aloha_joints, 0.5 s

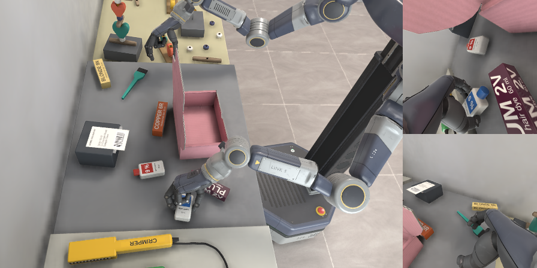R joints 34 50 -22 67 48 -77 7, 644 -279 111, 4 51 -86, 100 -8 0, 66, tips 15 6 124, 24 87 126, 6 88 125, -10 40 66, -21 39 59. L joints 36 56 -69 70 20 -60 3, 670 268 26, 18 47 -87, -94 35 0, 40, tips 15 -18 124, 24 -74 125, 6 -74 125, -10 -40 61, -21 -40 55. Torso joints 528. Base. Camera 788 624 888, -21 -56 -80, -97 22 10
[0.628, 0.980, -1.208, 1.225, 0.343, -1.045, 0.044, 0.42, 0.015, -0.018, 0.124, 0.024, -0.074, 0.125, 0.006, -0.074, 0.125, -0.010, -0.040, 0.061, -0.021, -0.040, 0.055, 0.600, 0.879, -0.386, 1.171, 0.845, -1.351, 0.114, 0.69, 0.015, 0.006, 0.124, 0.024, 0.087, 0.126, 0.006, 0.088, 0.125, -0.010, 0.040, 0.066, -0.021, 0.039, 0.059, 0.528, 0.000, 0.000, 0.000]

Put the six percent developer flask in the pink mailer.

[0.636, 1.046, -1.192, 1.276, 0.404, -1.123, 0.030, 0.27, 0.016, -0.031, 0.122, 0.023, -0.067, 0.124, 0.006, -0.067, 0.123, -0.010, -0.041, 0.057, -0.021, -0.041, 0.052, 0.600, 0.879, -0.386, 1.172, 0.845, -1.351, 0.114, 0.69, 0.015, 0.006, 0.124, 0.024, 0.087, 0.126, 0.006, 0.087, 0.125, -0.010, 0.040, 0.066, -0.021, 0.039, 0.059, 0.528, 0.000, 0.000, 0.000]
